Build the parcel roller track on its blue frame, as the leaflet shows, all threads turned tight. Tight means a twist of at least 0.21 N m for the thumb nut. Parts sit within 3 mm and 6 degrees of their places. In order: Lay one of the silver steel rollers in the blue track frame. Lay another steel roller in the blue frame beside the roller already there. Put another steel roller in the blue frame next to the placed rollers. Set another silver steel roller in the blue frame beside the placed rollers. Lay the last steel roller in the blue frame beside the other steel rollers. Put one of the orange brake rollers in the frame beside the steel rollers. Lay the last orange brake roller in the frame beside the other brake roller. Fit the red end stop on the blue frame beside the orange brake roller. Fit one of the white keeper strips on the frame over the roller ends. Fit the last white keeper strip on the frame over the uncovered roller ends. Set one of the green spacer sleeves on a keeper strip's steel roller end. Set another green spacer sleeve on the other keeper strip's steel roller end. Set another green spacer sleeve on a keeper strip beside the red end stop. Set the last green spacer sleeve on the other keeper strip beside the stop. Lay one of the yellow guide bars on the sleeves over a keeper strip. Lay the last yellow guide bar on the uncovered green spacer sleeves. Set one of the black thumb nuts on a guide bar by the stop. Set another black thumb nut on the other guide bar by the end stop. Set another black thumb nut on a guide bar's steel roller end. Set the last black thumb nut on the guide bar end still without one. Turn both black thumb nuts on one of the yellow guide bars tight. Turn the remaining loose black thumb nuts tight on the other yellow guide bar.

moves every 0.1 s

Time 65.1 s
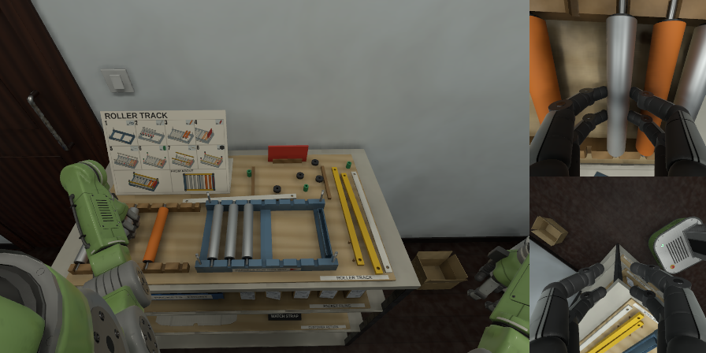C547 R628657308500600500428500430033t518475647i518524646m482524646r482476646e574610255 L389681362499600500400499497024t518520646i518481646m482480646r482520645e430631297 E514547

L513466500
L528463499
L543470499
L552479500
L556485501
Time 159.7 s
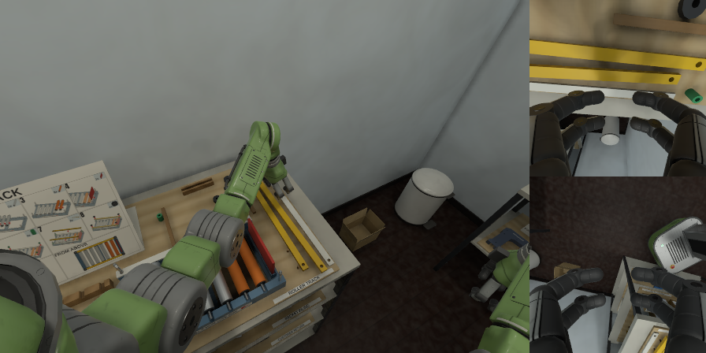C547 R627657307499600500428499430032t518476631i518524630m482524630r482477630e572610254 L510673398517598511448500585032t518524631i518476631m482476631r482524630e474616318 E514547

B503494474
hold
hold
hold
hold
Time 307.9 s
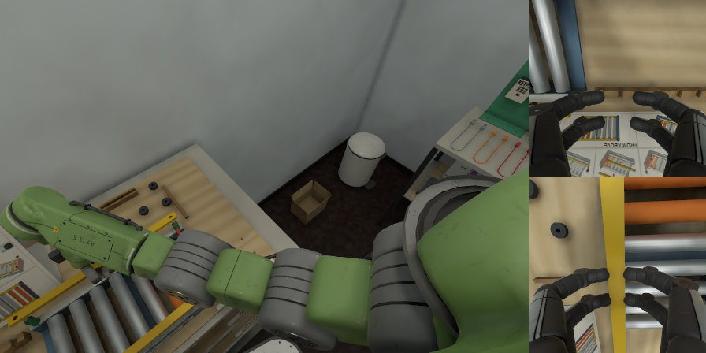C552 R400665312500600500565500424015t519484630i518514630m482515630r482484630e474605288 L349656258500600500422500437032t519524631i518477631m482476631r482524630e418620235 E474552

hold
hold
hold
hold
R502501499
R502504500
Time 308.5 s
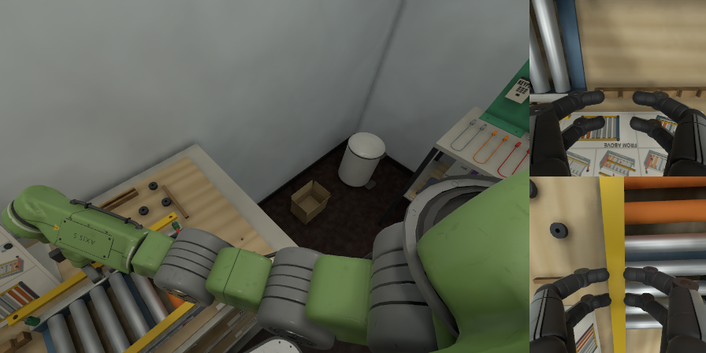C552 R400666312500600499565499424015t519484630i518514630m482515630r482484630e474605289 L349656258500600500422500437032t519524631i518477631m482476631r482524630e418620235 E474552

R502505500501500500500
R502504500
R501503499
R501503499
R502501499
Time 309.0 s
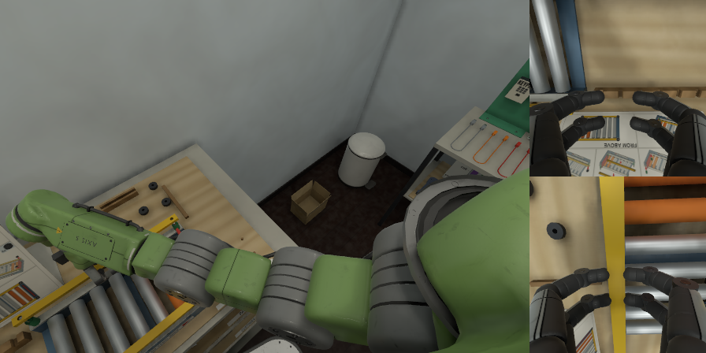C552 R400668312500600500565500424015t519484630i518514630m482515630r482484630e473606288 L349656258500600500422500437032t519524631i518477631m482476631r482524630e418620235 E474552

hold
hold
hold
R502502499
R502505499
R501507499
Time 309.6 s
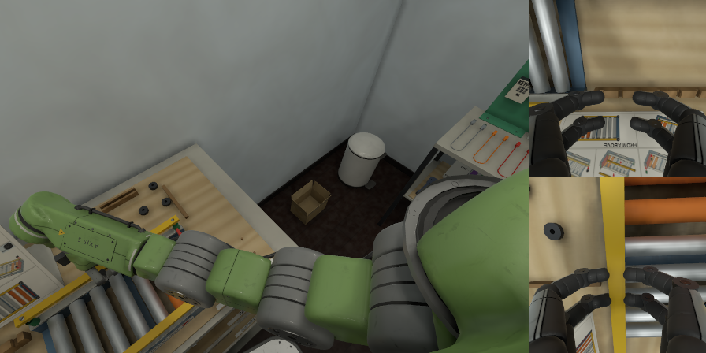C552 R400670312500600500565500424015t519484630i518514630m482515630r482484630e474606288 L349656258500600500422500437032t519524631i518477631m482476631r482524630e418620235 E474552

R501506500
R502505500
R502505499499501501500
R502503499
R502500500500500500500
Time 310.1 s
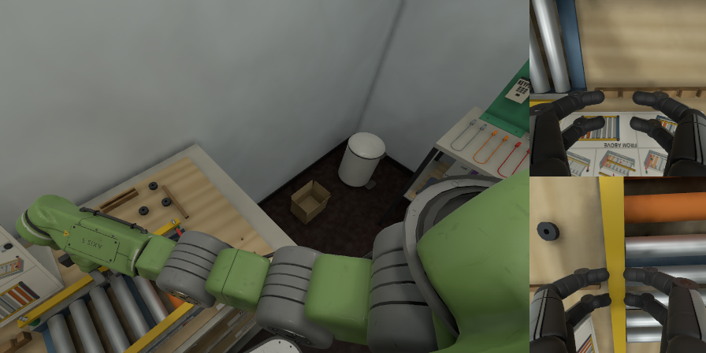C552 R400673312500600499564500423015t519484630i518514630m482515630r482484630e474607289 L349656258500600500422500437032t519524631i518477631m482476631r482524630e418620235 E474552

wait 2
Rt500508496i500487493m500485491r500516491
R502499499t500503499i500495498m500495498r500506498
Rt500499500i500500501m500500501r500500501
Rt500499500i500501500m500501500r500499500
Rt500498499i500502499m500502499r500498499
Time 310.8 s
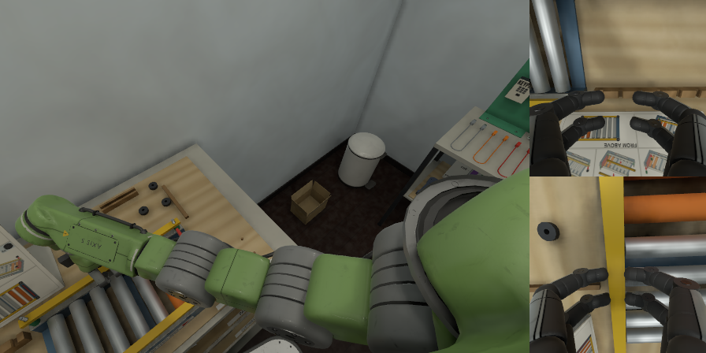C552 R400673312500600499564500424018t519482631i518516631m482516631r482482631e474607289 L349656258500600500422500437032t519524631i518477631m482476631r482524630e418620235 E474552

Rt500498499i500502499m500502499r500498499
Rt500494499i500507499m500506499r500495499
Rt500490501i500512500m500511500r500489500
Rt500491502m500511500
Rt500495501
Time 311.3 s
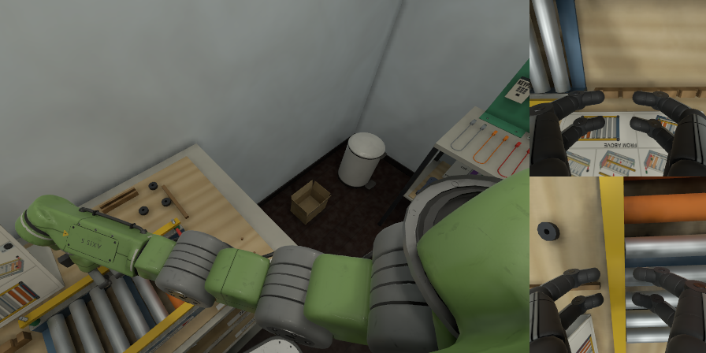C552 R400673312500600499564500424039t519471631i518527630m482527630r482472631e473607289 L349656258500600500422500437032t519524631i518477631m482476631r482524630e418620235 E474552

hold
hold
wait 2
R502497500
R501487500500499500500
R501477503501495499500
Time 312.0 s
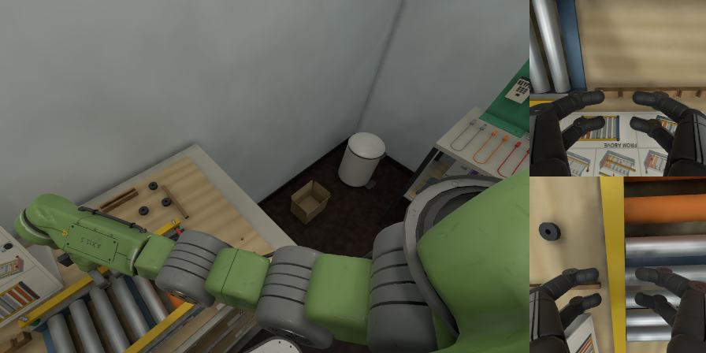C552 R400671312500600499565500424042t519471631i518529630m482529630r482471631e473606289 L349656258500600500422500437032t519524631i518477631m482476631r482524630e418620235 E474552

R498480513505482498500
R495490524509469495500
R493497530512462494500
R493500531512460494500
R494505530513459495500
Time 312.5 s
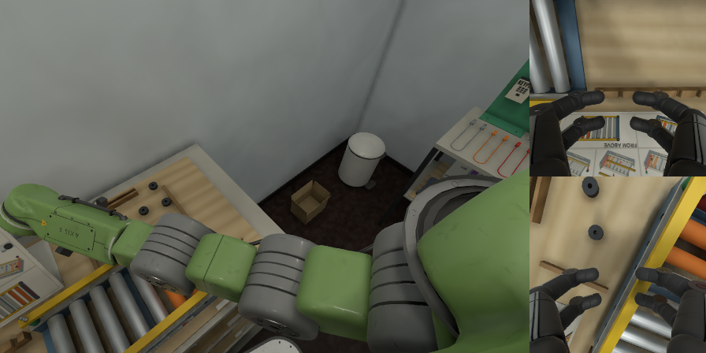C552 R396667325504599516595501468042t519471631i518529630m482529630r482471631e467595291 L349656258500600500422500437032t519524631i518477631m482476631r482524630e418620235 E474552

R495508531513459498500
R496515531513459501500
R496520531513459504500
R496522528512462505500
R497520525511467505500
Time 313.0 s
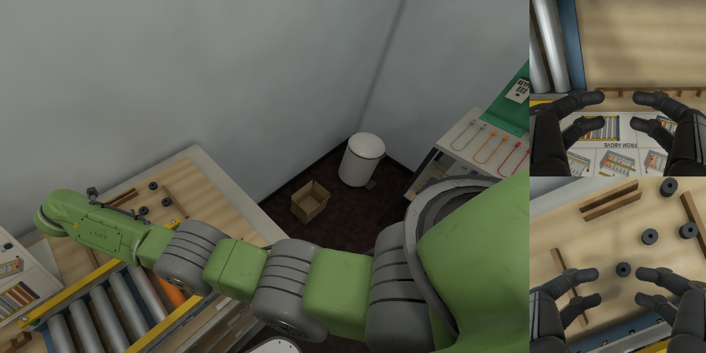C552 R393674340487593533594501534042t519471631i518529630m482529630r482471631e474606292 L349656258500600500422500437032t519524631i518477631m482476631r482524630e418620235 E474552

R497515520509475505500
R499510513506482504500
R500505506503491502500
R502502501501497501500
R502499500
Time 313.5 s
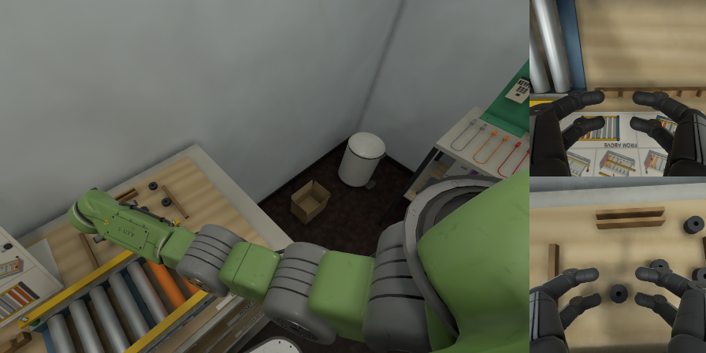C552 R391680348471588536577500563042t519471631i518529630m482529630r482471631e479612294 L349656258500600500422500437032t519524631i518477631m482476631r482524630e418620235 E474552

hold
hold
hold
R501508499
R501516499
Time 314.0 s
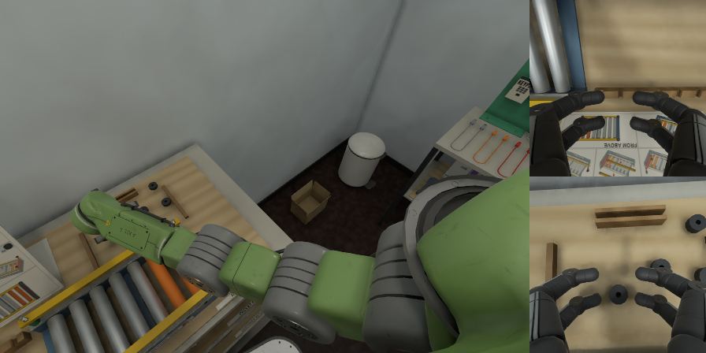C552 R391681348470588536578500563042t519471631i518529630m482529630r482471631e479612294 L349656258500600500422500437032t519524631i518477631m482476631r482524630e418620235 E474552

R502517499
R502513500
R502507500
hold
hold
hold
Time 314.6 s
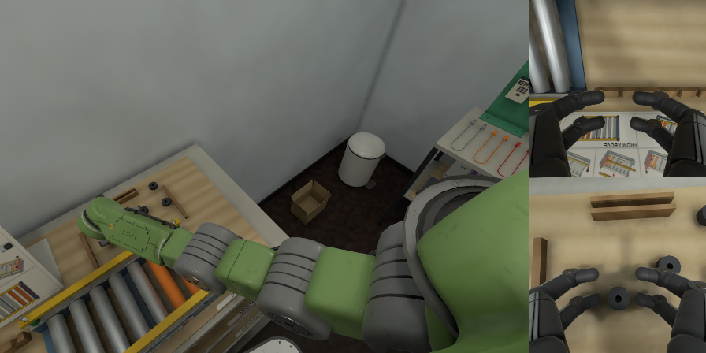C552 R391687348470588536578500563042t519471631i518529630m482529630r482471631e478612295 L349656258500600500422500437032t519524631i518477631m482476631r482524630e418620235 E474552

R502499499t500507500i500495500m500495500r500505500
R501500499m500490500
Ri500495500m500495500r500505500
R502500500i500495500m500495500r500505500
Ri500495500m500497500r500505500
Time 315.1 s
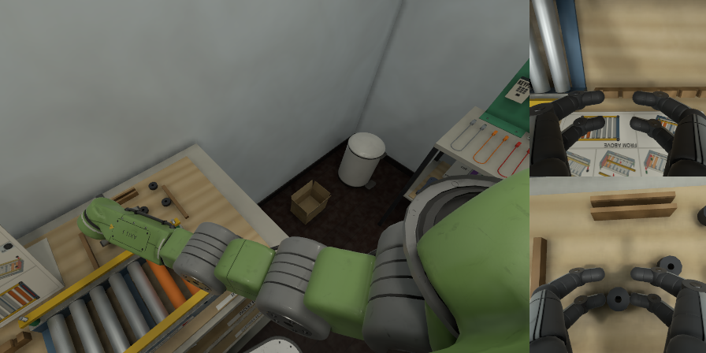C552 R391688348470588536578500563028t519478631i518522630m482522630r482477631e478612295 L349656258500600500422500437032t519524631i518477631m482476631r482524630e418620235 E474552

Rt500501500
Rt500502500r500503500
Rt500502498i500495497m500494497r500506497
Rt500507496i500488494m500486493r500514493
Rt500509494i500483491m500481490r500518490
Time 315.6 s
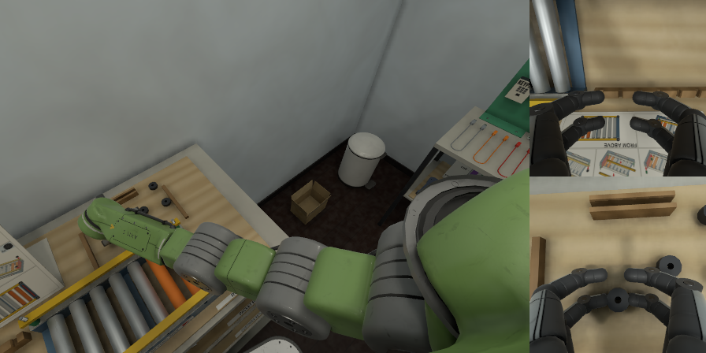C552 R391688348470588536578500563014t519483628i518512626m482519630r482481629e478612295 L349656258500600500422500437032t519524631i518477631m482476631r482524630e418620235 E474552

Rt500506497i500490495m500485492r500515492
Rt500496503i500510505m500500501r500500501
Ri500514508r500500502
R502498499m500500501
R502490499
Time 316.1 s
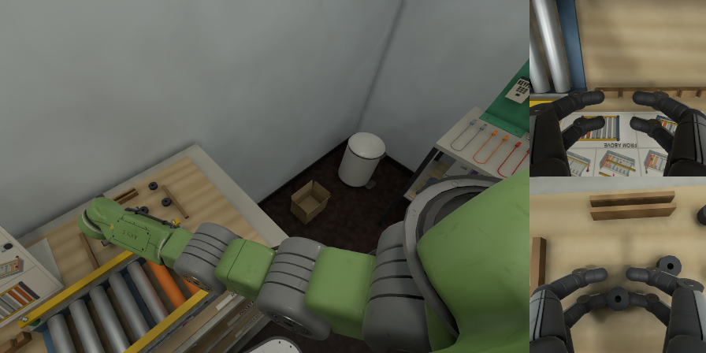C552 R391687348470588536578500563021t519481630i518518630m482521631r482479631e478612295 L349656258500600500422500437032t519524631i518477631m482476631r482524630e418620235 E474552

R504480499500501500500t500499501
R516472499500505500500
R531470499500510500500r500502499
R539469499500513500500
R541469499500514500500m500498499r500503499
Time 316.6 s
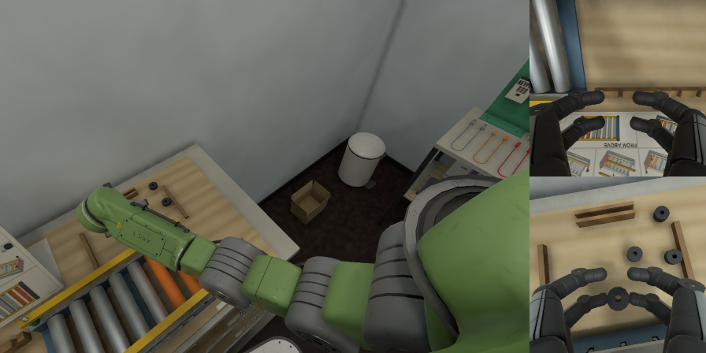C552 R403673348475588540586501551023t519480631i518519631m482521631r482479631e488619291 L349656258500600500422500437032t519524631i518477631m482476631r482524630e418620235 E474552

R541470500500515500500
R541470500500515499500r500503499
R540470500500515499500m500497499
R540470500500514499500
R538472500500514499500
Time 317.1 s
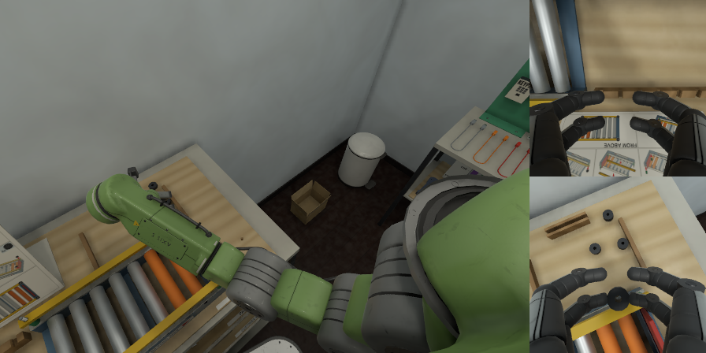C552 R424657348486588545596501528023t519480631i518519631m482521631r482480631e499622287 L349656258500600500422500437032t519524631i518477631m482476631r482524630e418620235 E474552

R534475500500512499500r500503498
R527481500500509499500m500496498
R519486500500507499500
R510493500r500503498
R504497500500502499500
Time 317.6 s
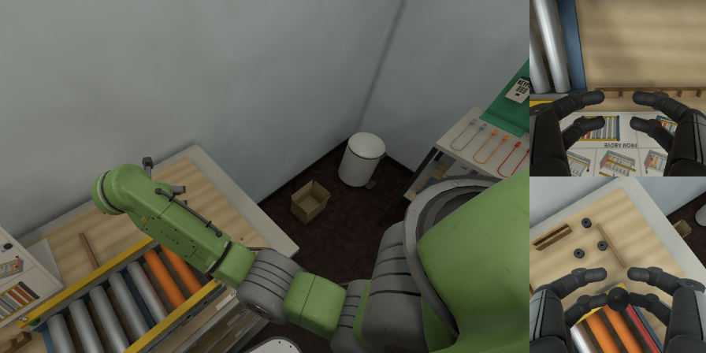C552 R433650348492588546599501516023t519480631i518519631m482520631r482480630e503621286 L349656258500600500422500437032t519524631i518477631m482476631r482524630e417620235 E474552

Rr500504499
Re500493500 Le499501500
hold
hold
hold
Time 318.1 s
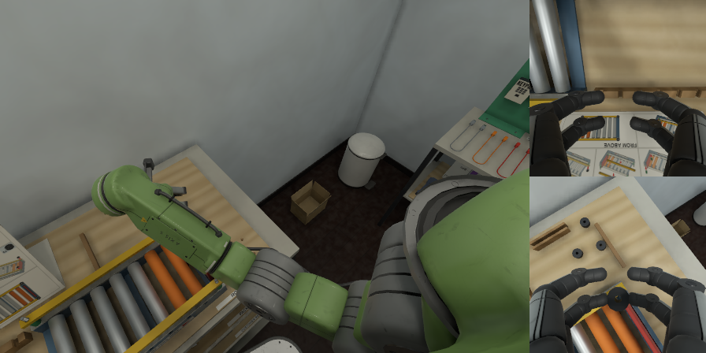C552 R434651348493588547599500516023t519480631i518519631m482520631r482480631e504620285 L349657258500600500422500437032t519524631i518477631m482476631r482524630e418621235 E474552

Rm500496499
R501500499e497505501
R501506499m500495499e498508501
R501513500m500495498e500508500
R501516500e501506499
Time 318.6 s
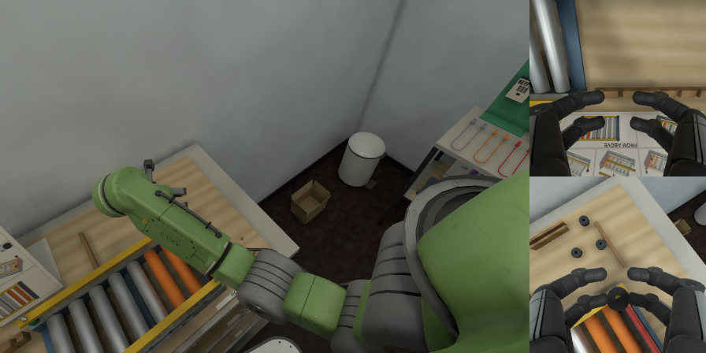C552 R433653348493588547599500515023t519480631i518519631m482520631r482480631e504621285 L349655258500600500422500437032t519524631i518477631m482476631r482524630e418620235 E474552

R502518499500500499500r500505498e502505499
R502517499
R502516500
R501513500
R501510499
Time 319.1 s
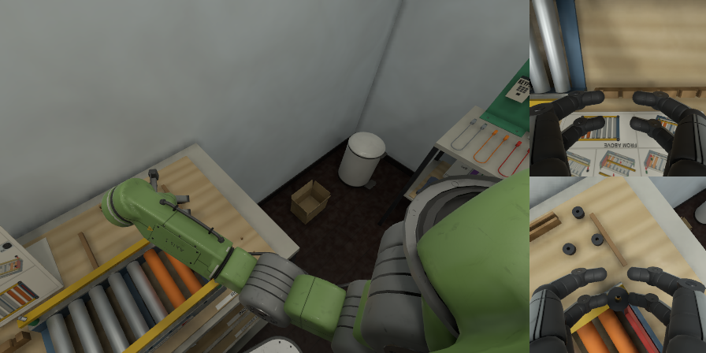C552 R433661348494588547599499516023t519480631i518519631m482520631r482480631e505623285 L349655258500600500422500437032t519524631i518477631m482476631r482524630e417620235 E474552

R501508499
R502508499m500495497
R502505500
Rr500506498
Rm500495498
R501499499
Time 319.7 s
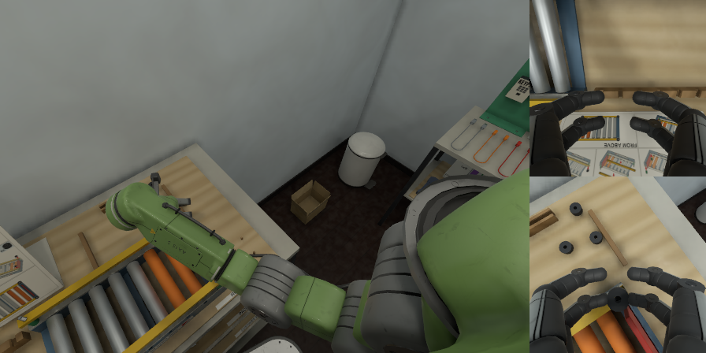C552 R434665348494588547599499516023t519480631i518519631m482520630r482480631e505625285 L349655258500600500422500437032t519524631i518477631m482476631r482524630e417620235 E474552

hold
hold
hold
Rt500495500i500506500m500501499r500500498 Lt500505500i500494500m500495500r500505500
Rt500491500i500510500m500506499r500494498
Rm500508499r500493499
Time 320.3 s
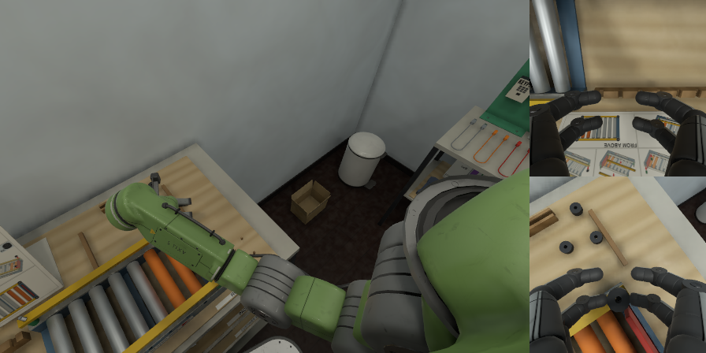C552 R433665348494588547599499516035t519474631i518525631m482523630r482478629e505625285 L349655258500600500422500437041t519529631i518472631m482472631r482528630e417620235 E474552

Rm500508500r500492500 Li500498500
Rm500505501r500495501
Rm500502501r500497501
R504494500 L505500505500501500500
R509481501499502501500e500500500 L511503517500504500500e505500505
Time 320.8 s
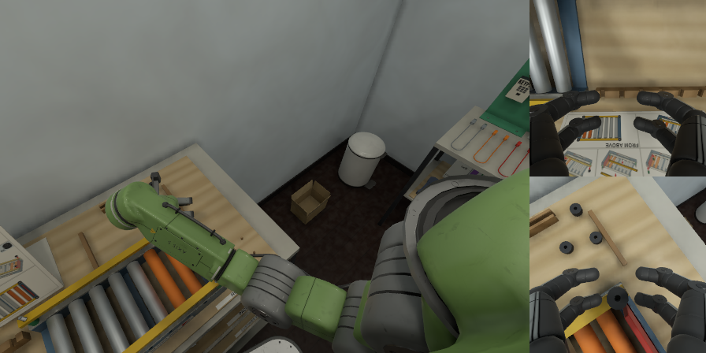C552 R434663348494588546599499515042t519471631i518529631m482529630r482471630e505625285 L350655260500600500422500438042t519529631i518471631m482471631r482529630e418620235 E474552

R520476504498507502500e500501502 L517506530500507500500e509499508
R537482509496513503500e502502503 L522509541500509500500e511498511
R550492511495516503500e508504503 L526510547500510500500e511498513
R555497512494518503500 L527510548500511500500e509501514
R555498512494518504500 L526510547501511500500e507505515
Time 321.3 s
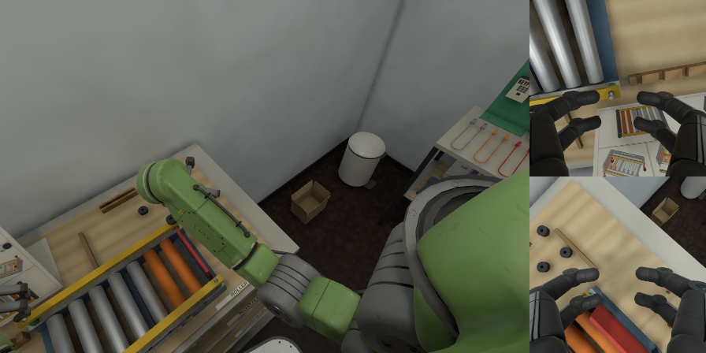C552 R455657353499592540599505490042t519471631i518529631m482529630r482471630e512627285 L361661282500600499412500453042t519529631i518471631m482471631r482529630e423619241 E474552

R554498512494519504500 L526510547501511500500
R554498511494519503500 L526510547501511500500
R554498511494519503500 L525510548501511500500
R554499512494518503500 L525511548501511500500
R554499512494518503500 L526511548501511500500
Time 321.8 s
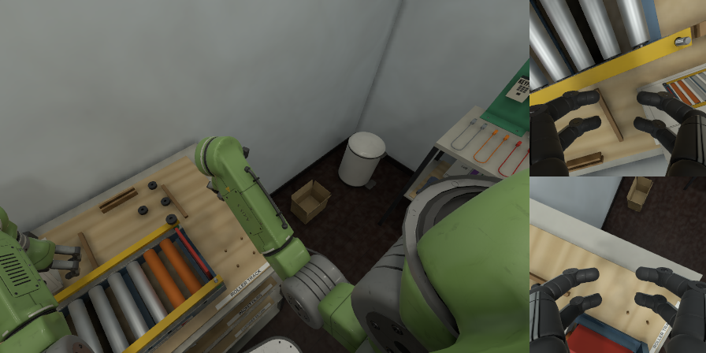C552 R483656359504596529590509458042t519471631i518529631m482529630r482471630e524628286 L374667308500600499404500472042t519529631i518471631m482471631r482529630e424622251 E474552

R555499512494519502500 L526511547501510500500
R555498512494519503500 L526511547501510500500
R554498512494518503500 L525512547501511500500
R554498511494518503500 L525513546501511500500
R554499511494518502500 L524514546502511500500
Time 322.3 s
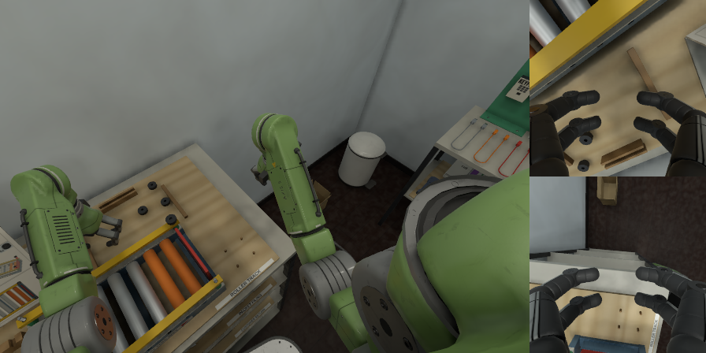C552 R511655365505599516570508429042t519471631i518529631m482529630r482471630e531626288 L388674333500600499400500491042t519529631i518471631m482471631r482529630e425621265 E474552

R554499511495518503500e513480507 L524513547502511500500e501499516
R553498512495518503500 L524513546501510500500e503490534
R553498511494518503500 L522512543500510500500e503483534
R552498511495518503500 L519510536501508500500e502481529
R549498510495517503500 L513507526502506500500e502485521
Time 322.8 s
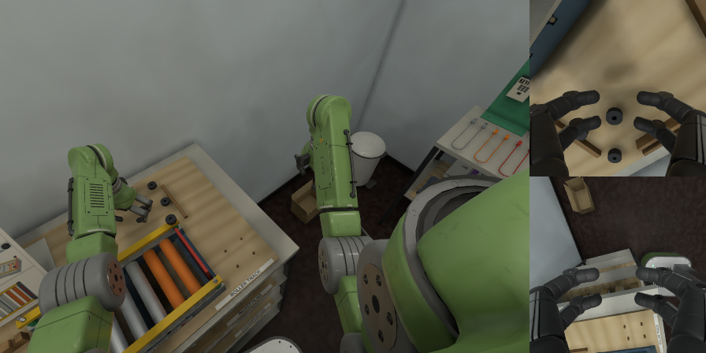C552 R539655371502600505543504410042t519471631i518529631m482529630r482471630e538618293 L399680355500600499400500508042t519529631i518471631m482471631r482529630e427614282 E474552

R542498508496514502500e513486517 L508503515502504500500e501491514
R531498505497510501500 L503501505
R518498502498506500500
R507498500500503500500
R501498499 L498499498
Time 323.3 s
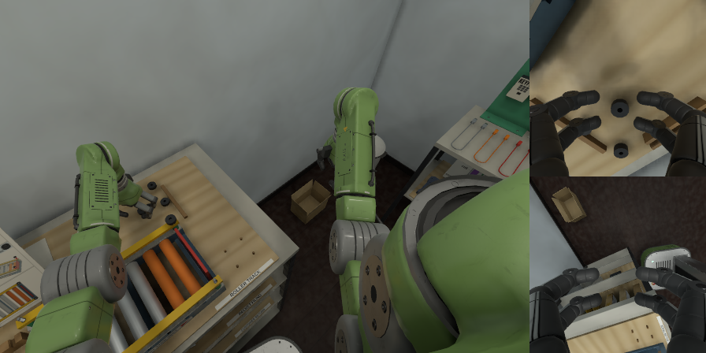C552 R550654373500600500530501405042t519471631i518529631m482529630r482471630e543614299 L400681358500600500401500510042t519529631i518471631m482471631r482529630e427613285 E474552

hold
hold
hold
hold
R498500498 L499499497
hold
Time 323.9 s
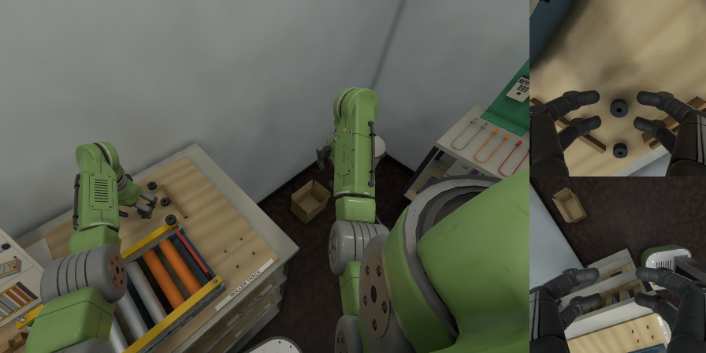C552 R550655373500600501531501405042t519471631i518529631m482529630r482471630e542614299 L400681358500600500401500510042t519529631i518471631m482471631r482529630e427613285 E474552

hold
hold
L499508500499500501500
L499517500
L499518500
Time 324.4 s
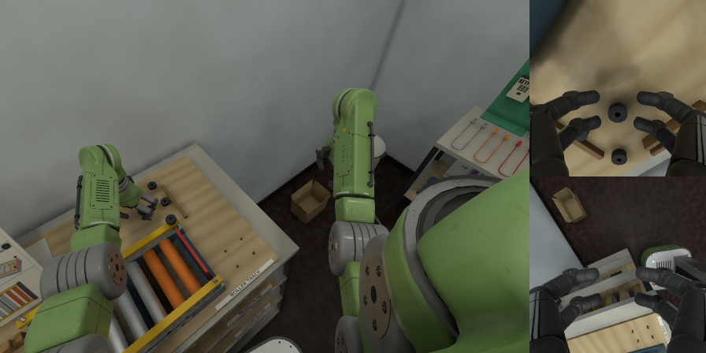C552 R550655373500600501531501405042t519471631i518529631m482529630r482471630e542614299 L400684358500600499401500510042t519529631i518471631m482471631r482529630e427612286 E474552

L500513499
L500506498
L500501498
hold
hold
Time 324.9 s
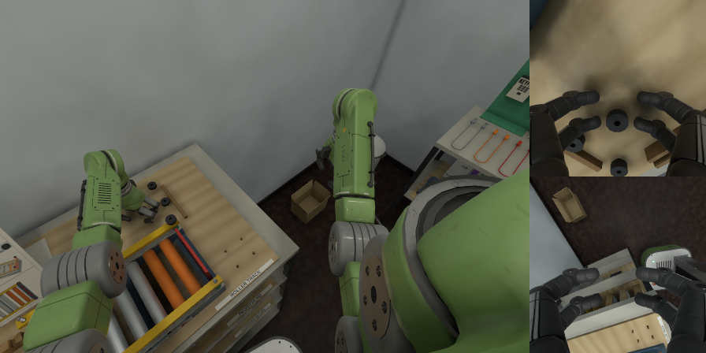C552 R550655373500600501531501405042t519471631i518529631m482529630r482471630e542614299 L399689358499600499401500510042t519529631i518471631m482471631r482529630e426612287 E474552

L500500499t500496500i500503500m500503500r500497500
Lt500493500i500505500m500505500r500495500
L500500498i500505500m500505500
L500500498i500505500m500505500r500495500
L500500498i500505500m500505500r500495500
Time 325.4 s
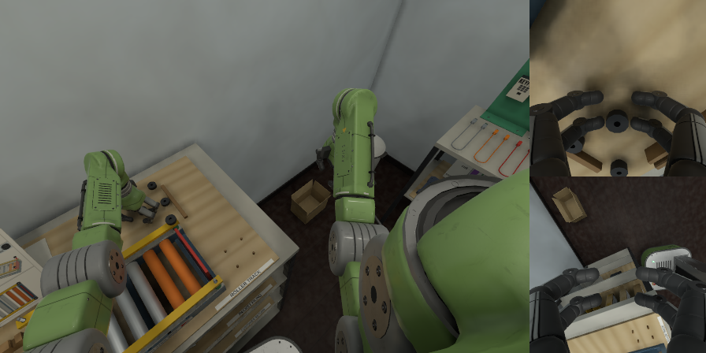C552 R550655373500600501531501405042t519471631i518529631m482529630r482471630e542614299 L399689358499600499401500510031t519523631i518476631m482476631r482524630e426612287 E474552

Lt500499500i500505500m500504500
Lt500498500i500503500r500497500
Lt500499500i500501500m500501500r500499500
Lt500498498i500506497m500507497r500493497
Lt500494496i500513493m500515493r500486493
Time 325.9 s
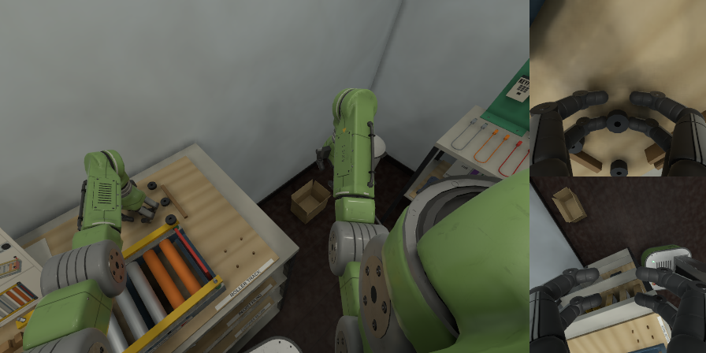C552 R550655373500600501531501405042t519471631i518529631m482529630r482471630e542614299 L399689358499600499401500510021t519520629i518483629m482480630r482520630e426612287 E474552

Lt500491495i500517491m500518490r500482491
Lt500500502i500495503m500500501r500500501
Lm500499501
Li500488506
hold
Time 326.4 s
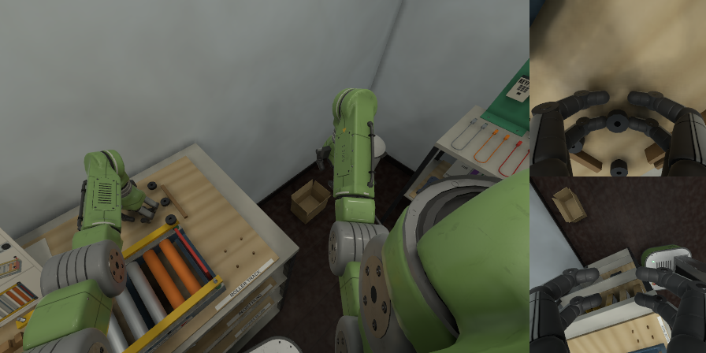C552 R550655373500600501531501405042t519471631i518529631m482529630r482471630e542614299 L399689358499600500401499510021t519519631i518482630m482479631r482521631e426612287 E474552

L500498498
L500487497r500498500
L502474495m500502499
L513465487
L525462477r500498499
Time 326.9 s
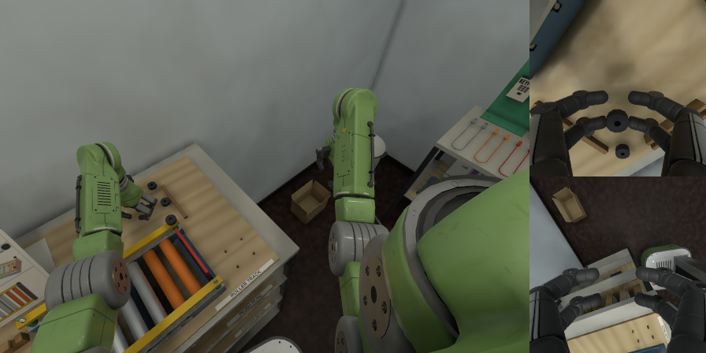C552 R550655373500600501531500405042t519471631i518529631m482529630r482471630e543614298 L403678355499600500401499510022t519519631i518481631m482479631r482521632e429615283 E474552

L532461470
R500499498500500500500 L534462469m500503499r500497499
L535467468r500497499
L537472467
L539481465r500497498
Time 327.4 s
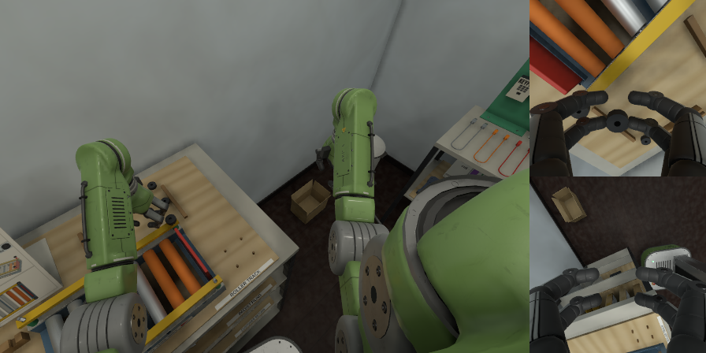C552 R550655373500600500531500405042t519471631i518529631m482529630r482471630e542614299 L421661339499600501401499510022t519519631i518481631m482479631r482520631e438620268 E474552

L542489463
L543495461m500503499
L543497460
L543498461m500504498
L544499461
